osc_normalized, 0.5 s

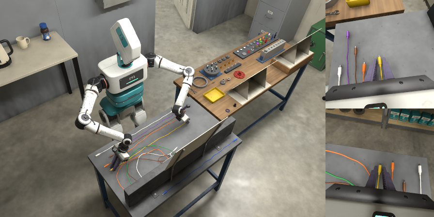R 466 -399 16, -1 -50 -87, -100 1 0, 19. L 466 287 17, 0 50 -87, 100 1 0, 19. Base. Camera 1400 -822 1716, -50 45 -74, 63 77 4

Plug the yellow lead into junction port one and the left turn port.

[0.000, 0.000, 0.000, 0.000, 0.000, 0.000, 1.00, 0.000, 0.000, 0.000, 0.000, 0.000, 0.000, 1.00, 0.000, 0.000, 0.000]
